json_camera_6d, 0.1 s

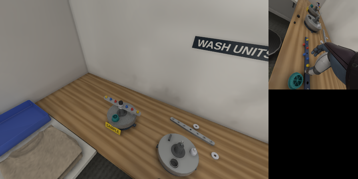R 518 473 341, -1 78 63, -47 -56 69, 50, tips 13 8 105, 20 71 105, 6 71 106, -9 34 55, -18 33 50. Base. Camera 695, 0 -78 -63
{"arm": {"position": [0.518, 0.473, 0.341], "rotation": [-0.885, 0.288, -0.367, -0.466, -0.558, 0.686], "gripper": 0.050, "thumb": [0.013, 0.008, 0.105], "index": [0.020, 0.071, 0.105], "middle": [0.006, 0.071, 0.106], "ring": [-0.009, 0.034, 0.055], "little": [-0.018, 0.033, 0.050]}, "base": [0.000, 0.000, 0.000]}

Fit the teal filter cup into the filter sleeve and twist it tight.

{"arm": {"position": [0.545, 0.507, 0.323], "rotation": [-0.813, 0.367, -0.452, -0.582, -0.510, 0.633], "gripper": 0.051, "thumb": [0.013, 0.008, 0.105], "index": [0.020, 0.071, 0.105], "middle": [0.006, 0.071, 0.106], "ring": [-0.009, 0.034, 0.055], "little": [-0.018, 0.033, 0.050]}, "base": [0.000, 0.000, 0.000]}
